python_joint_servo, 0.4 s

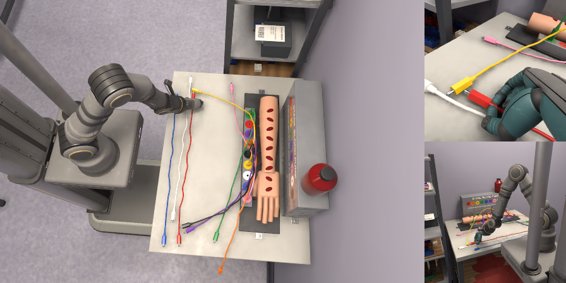R joints -21 33 19 134 18 -27 24, 355 281 818, -10 47 -88, 99 2 -11, 0, tips 15 31 90, 16 45 90, 5 36 59. Torso joints 552. Base. Camera 485 -286 1901, -3 35 -94, 100 8 -1
arm.servo_j([-0.362, 0.569, 0.340, 2.345, 0.314, -0.475, 0.421])
arm.gripper.move(0.000)
arm.move_thumb(0.015, 0.031, 0.090)
arm.move_index(0.016, 0.045, 0.090)
arm.move_middle(0.005, 0.036, 0.059)
torso.move(0.552)
base.move(0.000, 0.000, 0.000)

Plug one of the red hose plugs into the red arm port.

arm.servo_j([-0.715, 0.272, 0.121, 2.404, 0.843, -0.492, -0.101])
arm.move_thumb(0.015, 0.035, 0.088)
arm.move_index(0.016, 0.042, 0.089)
arm.move_middle(0.005, 0.037, 0.056)
